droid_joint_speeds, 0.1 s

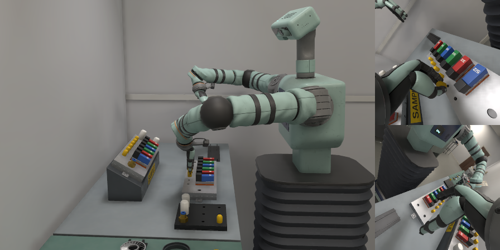R joints 50 86 -38 106 160 -102 -42, 377 -301 218, 0 0 -100, -28 96 0, 80, tips 13 -7 104, 18 86 105, 4 86 105. L joints 86 45 -92 100 118 -42 -20, 424 10 81, -1 1 -100, 1 100 1, 10, tips 13 -26 104, 17 -49 105, 4 -49 106. Torso joints 309. Base. Camera 344 1320 549, 7 -97 -22, -100 -7 0

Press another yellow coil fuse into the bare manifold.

[0.01, 0.00, 0.00, 0.00, 0.01, -0.01, 0.01, 0.01, 0.000, 0.000, 0.000, 0.000, 0.000, 0.000, 0.000, 0.000, 0.000, -0.07, -0.19, -0.01, -0.19, -0.06, 0.04, -0.02, 1.00, 0.000, 0.000, 0.000, 0.000, 0.000, 0.000, 0.000, 0.000, 0.000, -0.002, 0.000, 0.000, 0.00]
